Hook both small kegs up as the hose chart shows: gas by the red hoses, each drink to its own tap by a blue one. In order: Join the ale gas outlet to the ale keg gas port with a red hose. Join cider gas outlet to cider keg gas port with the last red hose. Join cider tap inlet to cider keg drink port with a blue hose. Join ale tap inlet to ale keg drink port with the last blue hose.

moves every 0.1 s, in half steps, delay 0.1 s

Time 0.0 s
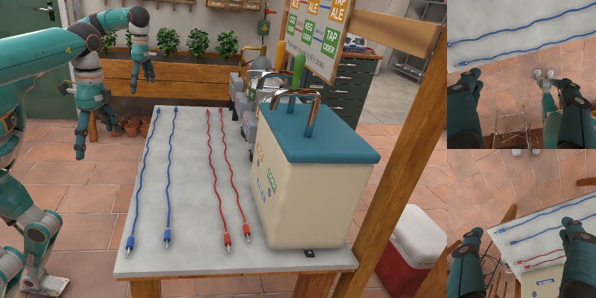C529 R428591413500600500519500598126t500425646i512574647m488574647e381545357 L430591526501600500481500402126t500575645i512426647m488426647e376550576

hold
R500494500e506512499 L500492500
R498476502e515524499 L500476500500500498500e504492501
R498458502500500498500e516518504 L500458500e506484501
R500446500e514508509 L500450502e508480500
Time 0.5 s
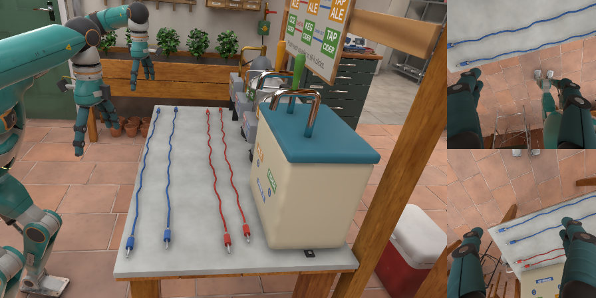C529 R428586414501600501519499598126t500425646i512574647m488574647e383548358 L430586526502600500481500402126t500575645i512426647m488426647e377548576

R500446500e511502515 L498446502500500500500e509478498
R500458500e507494514 L498454500e506476499
R500464500e503490515 L500462500e506476499
R500472500e501492515 L502470500e506476499
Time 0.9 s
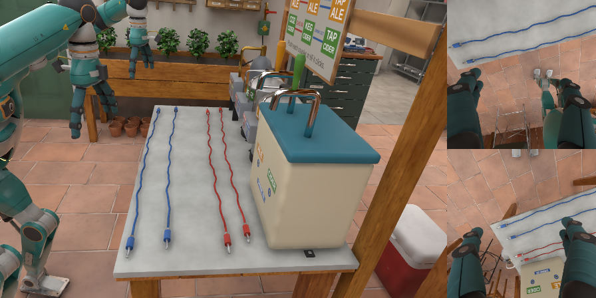C529 R428575413501600501520499598126t500425646i512574647m488574647e385547361 L430576526501600499481500402126t500575645i512426647m488426647e378543576

R502490500500500502500e501504513 L504488499e509492498
R502506500e503512507 L502504498502500502500e509508498
Le509514498
R500498500
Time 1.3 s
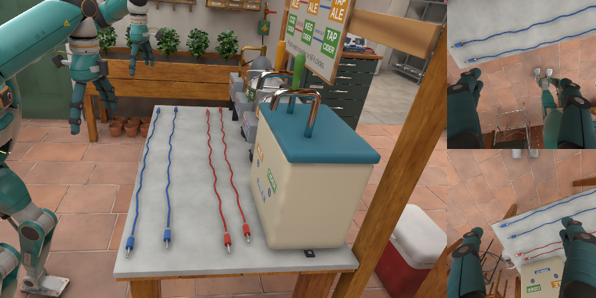C529 R428575413500600500520500598126t500425646i512574647m488574647e385549362 L430575526500600500481500402126t500575645i512426647m488426647e380543576

hold
hold
B501501501
B504505504
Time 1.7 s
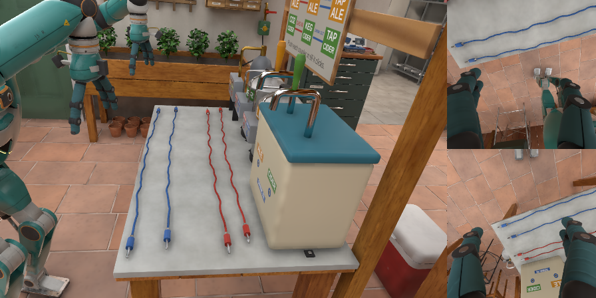C529 R428575414500600500519500598126t500425646i512574647m488574647e385548362 L430575526500600500481500402126t500575645i512426647m488426647e380543576

L502500502 B508509509
B512514513
B516519517
B520523521
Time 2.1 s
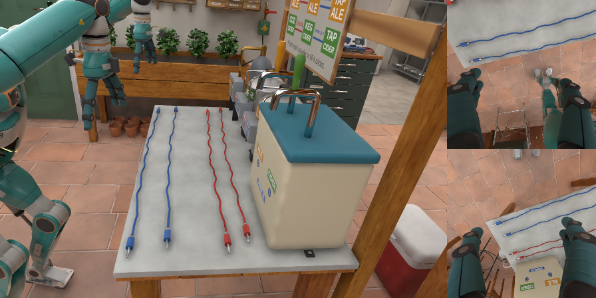C529 R435575422501600501516499599126t500425646i512574647m488574647e394548370 L433575535500600500484500401126t500575645i512426647m488426647e381543583

B523526525
B525530528
B527533531
B529535532
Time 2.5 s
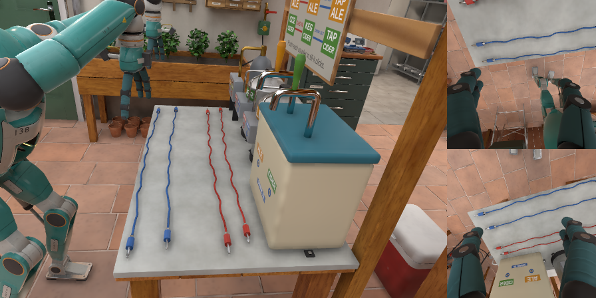C529 R451575444500600500508500600126t500425646i512574647m488574647e414548388 L439575556500600500493500400126t500575645i512426647m488426647e383543599

B531537534
B532538535
B533540537
B532540537
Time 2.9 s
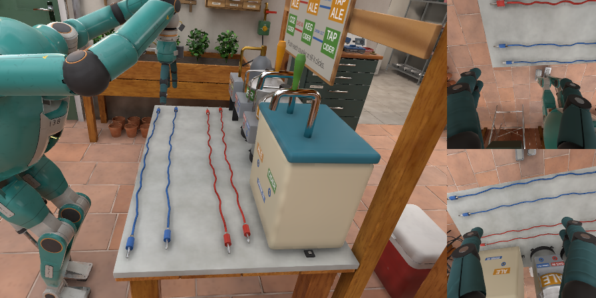C529 R467575473500600501497500600126t500425646i512574647m488574647e437548414 L444575583500600500503500400126t500575645i512426647m488426647e384543621

B531538535
B531537534
B530535532
B528533531
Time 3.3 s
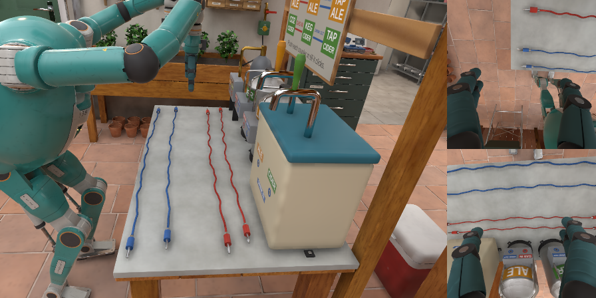C529 R481575503500600500487500599126t500425646i512574647m488574647e456548441 L447575611500600500513500401126t500575645i512426647m488426647e383543642

B525530528
B522527525
B519523522
B516519518
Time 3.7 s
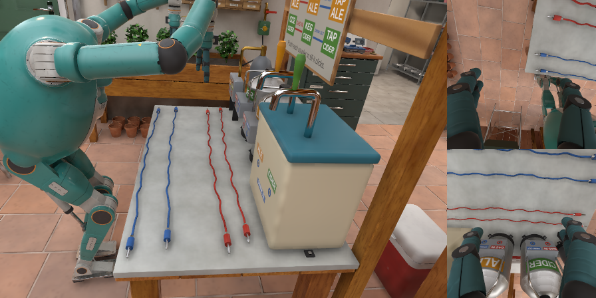C529 R489575527500600500479500598126t500425646i512574647m488574647e469548462 L446575632500600500521500402126t500575645i512426647m488426647e380543657

B513515514
B509510509
B505505505
hold
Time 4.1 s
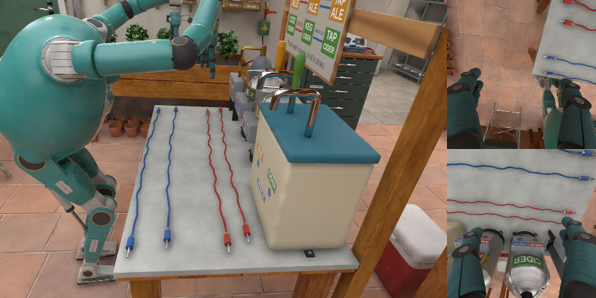C529 R491575537500600500476500597126t500425646i512574647m488574647e474548471 L446575640500600500524500403126t500575645i512426647m488426647e379543663

hold
hold
hold
hold
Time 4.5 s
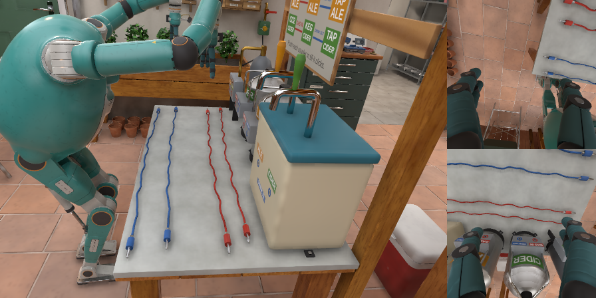C529 R491575536500600501476500597126t500425646i512574647m488574647e473548471 L446575639500600500524500403126t500575645i512426647m488426647e379543663

E492502
E469506
E436513
E403520
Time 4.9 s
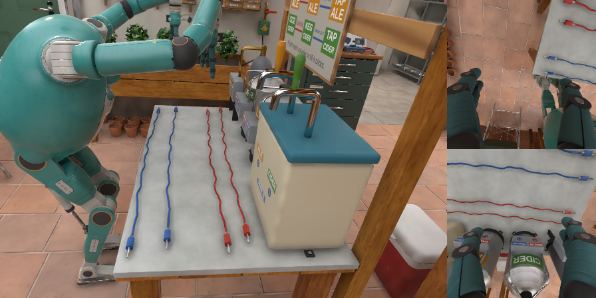C529 R491575536500600501476500597126t500425646i512574647m488574647e474548471 L446575639500600500524500403126t500575645i512426647m488426647e379543663

E380525
E371527
E377526
E399521
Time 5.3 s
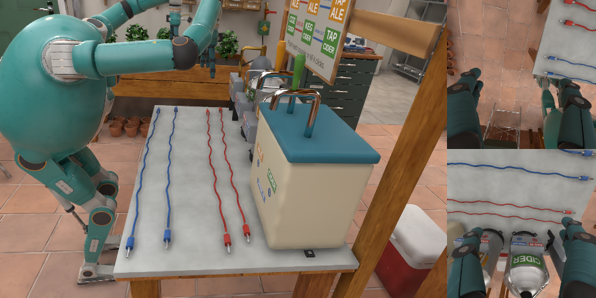C529 R491575536500600500476500597126t500425646i512574647m488574647e474548471 L446575639500600500524500403126t500575645i512426647m488426647e379543663

E434514
hold
hold
hold
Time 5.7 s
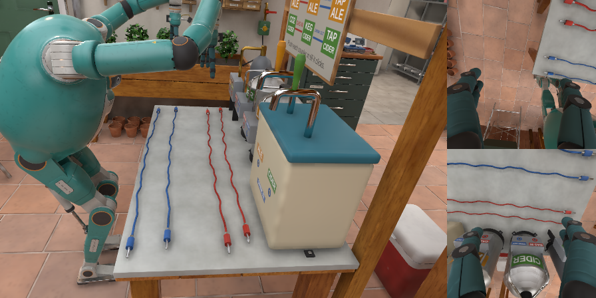C529 R491575536500600500476500597126t500425646i512574647m488574647e474548471 L446575639500600500524500403126t500575645i512426647m488426647e379543663

hold
hold
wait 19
R503510495504502499500t500502500i500498500m500498500 L487504498494492501500t500497500i500503500m500503500
R506520491508504498500t500511500i500489500m500489500e500506471 L475512499488484500500t500489500i500511500m500511500
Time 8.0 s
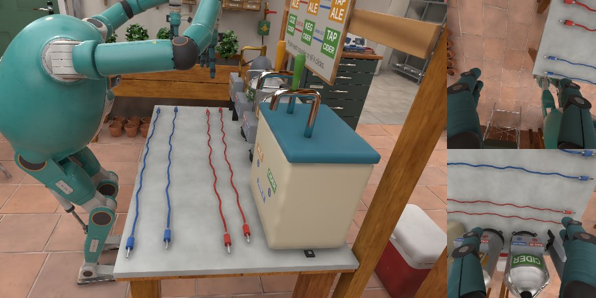C529 R491575536501600502477499597126t500426646i512573647m488573647e474549470 L445575639500600499526499403126t500574646i512427647m488427647e378542663

R509532484511506496500t500512500i500488500m500488500e498504451 L463520497480474502500t500488500i500512500m500512500
R512542477513510495500t500510499i500489499m500489499e495504436 L454530495474466503500t500490500i500511500m500511500
R514552467517514494500t500507499i500490499m500490499e490512420 L455544491469458506500t500492500i500511500m500511500
R514552456517516494500t500506500i500489500m500489500 L463552489465450507500t500494500i500511500m500511500
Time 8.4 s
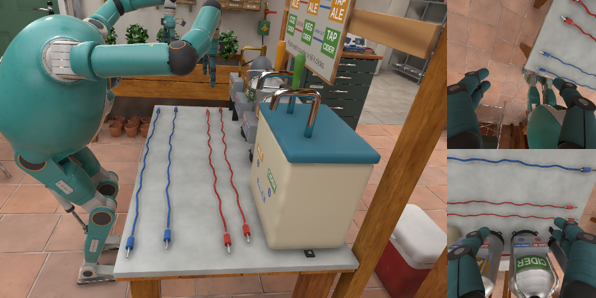C529 R494584531504599511484490598102t500439645i512558647m488558647e473551457 L436582638500598481549483414102t500561646i512441647m488441647e363538663

R512548451515518495500t500506500i500488500m500488500 L475552487465448507500t500494500i500511500m500511500
R509548445514520497500t500506500i500487498m500487498 L487554484463450508500t500494499i500511499m500511499
R509538441508520498500t500508500i500488494m500488494 L503550483462452506500t500493500i500511495m500511495
R508534437504520499500t500508500i500487488m500487488 L517546482460450506500t500492500i500512490m500512490
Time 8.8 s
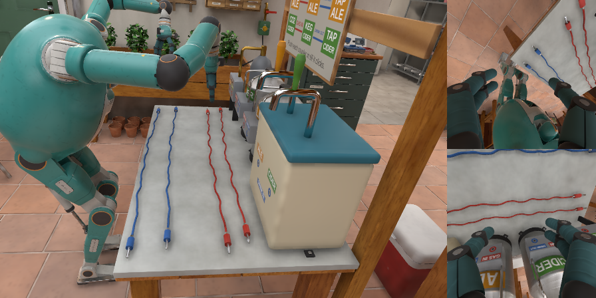C529 R496594520510598519497481598079t500447646i512543644m488543644e468557441 L433593634507589456577467445080t500553646i512456645m488456645e354534661

R507528435500522500500t500509499i500488486m500488486 L529542482460450506500t500492499i500513485m500513485
R505526434498522502500t500509496i500489490m500489490 L539542482461452508500t500491495i500511488m500511488
R503520432496522503500t500509492i500490495m500490495 L549540480461452508500t500491492i500510493m500510493
R503518432495522503500t500510489i500492499m500492499 L557538480461452508500t500491489i500509498m500509498
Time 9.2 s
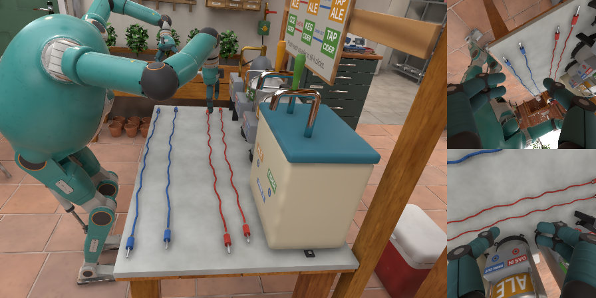C529 R497599506512598517513482597053t500458642i512528631m488528631e462558429 L442602630522574437591462487054t500542642i512471631m488471631e356537662

R500516431493522506500t500512488 L563538479461452508500t500488488i500505500m500505500
R500516431491522506500t500510492i500497500m500497500e474486464 L567540476461452510500t500490491i500504500m500504500
R498514431491522506500t500508496 L570540474462452512500t500492495
R496514431491522506500t500506499 L572540471464450513500t500494499
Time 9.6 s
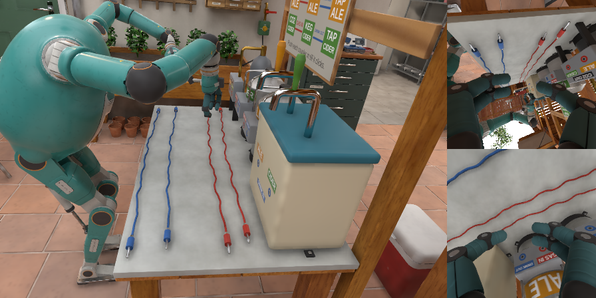C529 R497603491510599509530488595035t500471630i512523631m488523631e457556420 L456610624542557429591472530035t500529629i512477631m488477631e363546665

R496514431491522506500t500505500 L571538467465450517500t500495500
R496514431491522506500t500504500 L568536464465450517500t500501500i500502500m500502500
R496516431491522506500 L566530464467450517500t500500499i500503499m500503499
R496516429491522506500 L562526463467450519500t500499500i500501500m500501500
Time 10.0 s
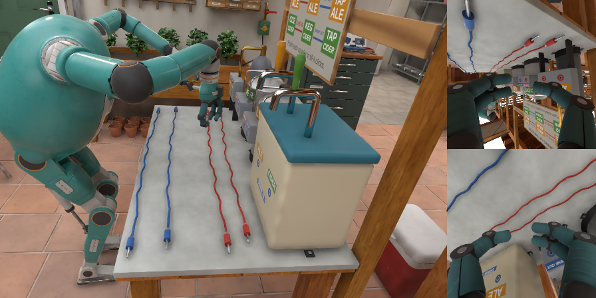C529 R496606476507600502546495589029t500476630i512523631m488523631e450554414 L472617617561545435575496566031t500527629i512479630m488479630e370556666

R496516429491522506500 L558518462469450520500t500495499i500502499m500502499
R498516431493522506500 L554512465469450520500t500497501i500499501m500499501
R498518431493522504500 L551504469469448520500
R500520431493522504500 L544500475472448522500
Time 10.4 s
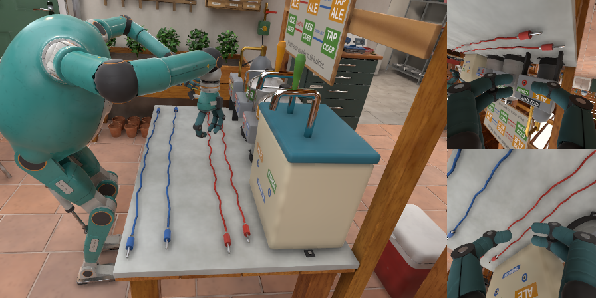C529 R496609461503600495560502580029t500477630i512523631m488523631e444552408 L484620610576542450544523587027t500523629i512479631m488479631e377562666

R503518432495522503500 L539492480474448522500i500499500m500499500e535506493
R505518432495522503500 L532492487474448524500e531508494
R507518431494522501500 L528492496477448527500
R509520431494522499500 L523494503479448529500
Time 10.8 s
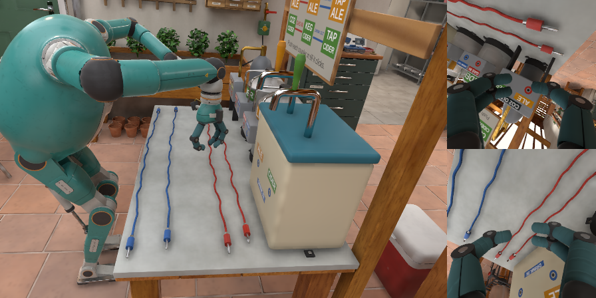C529 R496613446500600491572507569029t500477630i512523631m488523631e439550405 L491619608583549472503545589028t500523630i512478631m488478631e385563664

R513520432496524499500 L516494511482448530500
R515518434496524499500 L511500516484448532500
R517518433498524498500 L509502523487448535500
R521518434497522496500 L505504525489450537500
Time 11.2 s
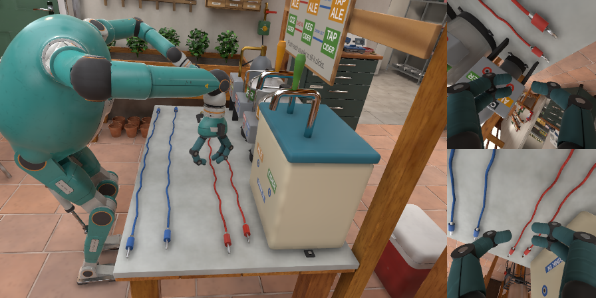C529 R500617431499599488583508555029t500477630i512523631m488523631e436550403 L494619612575566496459551575028t500523630i512478631m488478631e394562661

R523518434497522496500 L501504526489452539500
R528516435497522495500 L501506526490452541500
R530518439497524495500 L500508522490452541500
R533520440496524493500 L502510518490452541500
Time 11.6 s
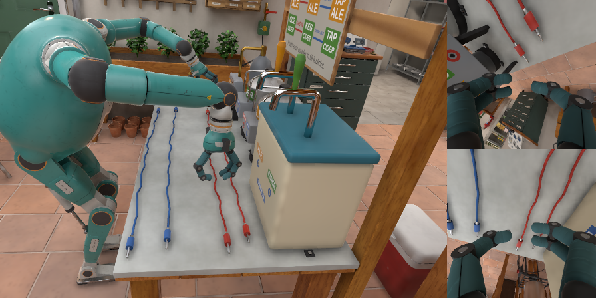C529 R506621416500599487592505538029t500477630i512523631m488523631e436551402 L493621618547587514419537546028t500523630i512478631m488478631e405560656

R535520442496524493500 L505512513490452541500
R536520444496524493500 L505514505490454541500
R536520446496522493500 L507520494491454536500
R535520450495520495500 L510522488494454532500e564506444
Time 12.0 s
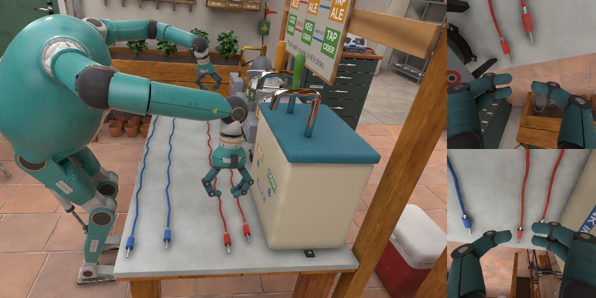C529 R513625405502599485597502523029t500477630i512523631m488523631e439556404 L493624619519597518403516517028t500523630i512478631m488478631e418562647

R529518460493518495500 L511518482499460525500
R522514469493516497500 L508512480502468518500
R514508477493510497500 L505510483502478512500
R509506486496506499500 L504508487504486507500
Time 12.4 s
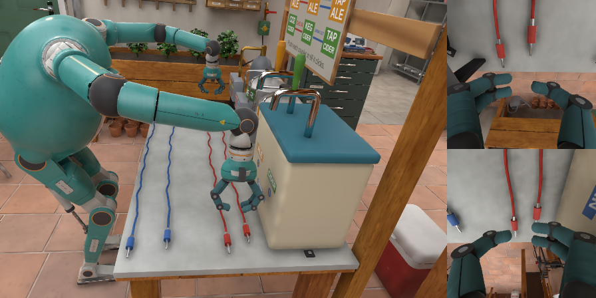C529 R518628398502598481599501512029t500477630i512523631m488523631e443560407 L494628615499598520400501492028t500523630i512478631m488478631e428563637

R505502493498502498500 L503504493502492502500
hold
hold
hold
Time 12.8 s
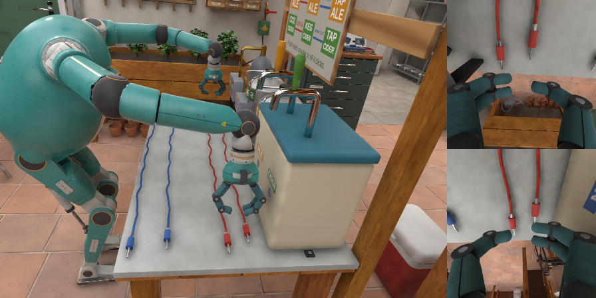C529 R519629397502598480599500511029t500477630i512523631m488523631e444560407 L495628614498598520401500489028t500523630i512478631m488478631e429564635

L500500500
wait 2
Lt500488505i500503504m500503504
Lt500487505i500492505m500492505
Lt500488504i500490505m500490505
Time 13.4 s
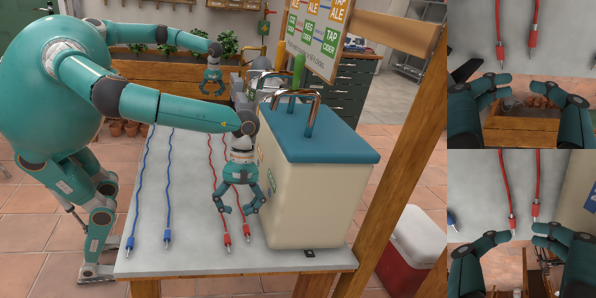C529 R519629397502598480599500511029t500477630i512523631m488523631e444560407 L495628614498598520401500489020t500515634i512478634m488478634e429564635

Lt500495503i500487505m500487505
Li500490504m500490504
Li500492504m500492504
Lt500500501i500493503m500493503
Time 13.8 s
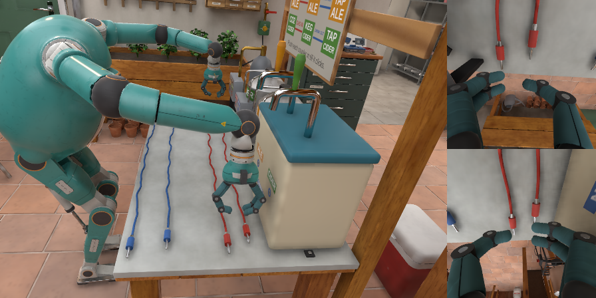C529 R519629397502598479599500511029t500477630i512523631m488523631e444560407 L495628614498598520401500489029t500510637i512464640m488464640e429564635

Li500493503m500493503
Li500493503m500493503
Lt500504504i500494503m500494503
Lt500509507i500494502m500494502
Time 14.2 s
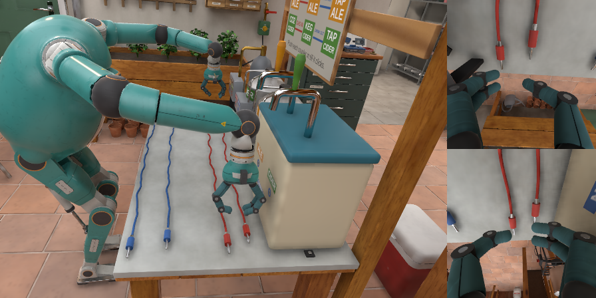C529 R519629397502598480599500511029t500477630i512523631m488523631e444560407 L495628614498598520401500489039t500511639i512455643m488455643e429564635

Li500493502m500493502
Rt500504505i500491504m500491504 Li500493502m500493502
Rt500512506i500503505m500503505 Li500493502m500493502
Rt500512505i500510505m500510505 Li500493501m500493501
